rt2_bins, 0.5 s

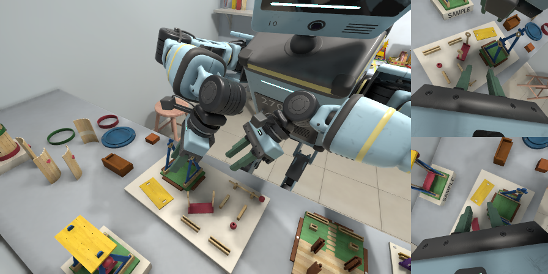R 585 -67 964, 36 -35 -87, -69 -72 1, 34. L 464 24 944, 50 -45 -74, -58 -81 9, 34. Base. Camera 784 217 1326, -57 -52 -64, -69 72 2

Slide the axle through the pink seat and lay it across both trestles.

0 131 172 101 127 127 128 175 113 167 106 118 108 57 175 128 128 128
